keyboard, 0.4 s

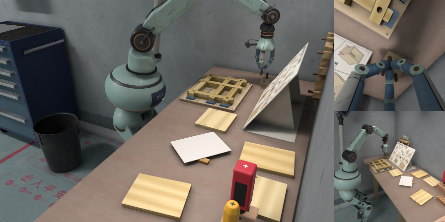R 476 511 1373, 0 100 0, 48 0 87, 6, tips 0 -10 146, 9 6 146, -10 6 147. Base. Camera 620, -1 48 87, 100 2 0

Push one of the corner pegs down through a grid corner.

> a80 r1 s17 x6 thumb 0 3 -2 index -4 -2 -3 middle 4 -3 -4
